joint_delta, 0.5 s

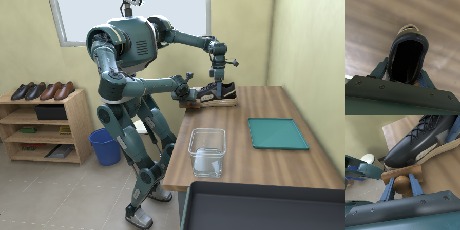R joints 68 46 -95 115 -80 40 -45, 339 -16 50, -14 72 -68, 99 17 -2, 37. L joints 68 32 -74 101 -107 98 88, 445 116 76, -1 2 -100, 38 -92 -2, 69. Torso joints 374. Base. Camera 853 -1054 517, -46 78 -42, 87 48 -7

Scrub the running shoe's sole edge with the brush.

R498487506474531512468463 L496506506506500496534491 T498 B500500500
